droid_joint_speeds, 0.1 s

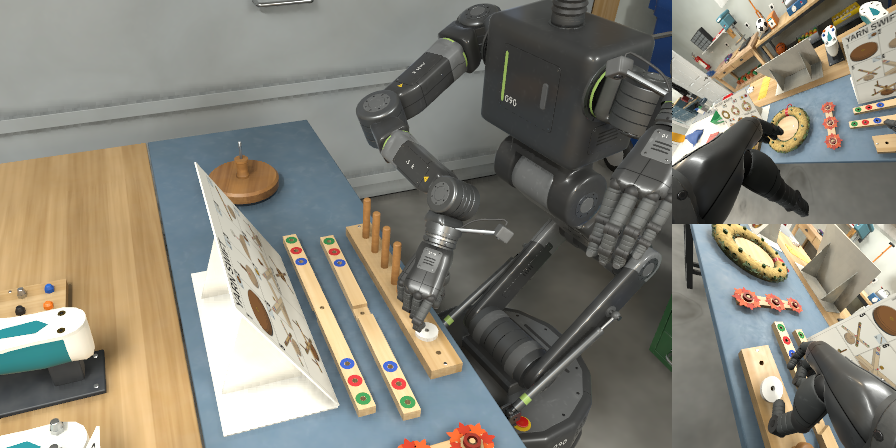R joints 72 -9 -89 77 36 -69 61, 449 215 59, 0 0 -100, 86 51 0, 31, tips 16 15 107, 16 78 107, 6 44 74, -10 40 66, -22 39 60. L joints 103 91 -59 116 83 -97 37, 362 464 384, 0 0 -100, -96 -29 0, 96, tips 15 12 123, 21 -106 124, 4 -106 125, -13 -107 122, -28 -104 102. Torso joints 261. Base. Camera 990 866 852, -39 -72 -58, -88 47 0

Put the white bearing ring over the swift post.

[-0.14, -0.01, -0.07, -0.15, -0.12, 0.16, -0.01, 0.68, 0.000, 0.000, 0.000, 0.000, 0.000, 0.000, 0.000, 0.000, 0.000, 0.000, 0.000, 0.000, 0.000, 0.000, 0.000, 0.00, 0.00, 0.00, 0.00, 0.00, 0.00, 0.00, 0.00, 0.000, 0.000, 0.000, 0.000, 0.000, 0.000, 0.000, 0.000, 0.000, 0.000, 0.000, 0.000, 0.000, 0.000, 0.000, 0.000, 0.000, 0.000, 0.00]
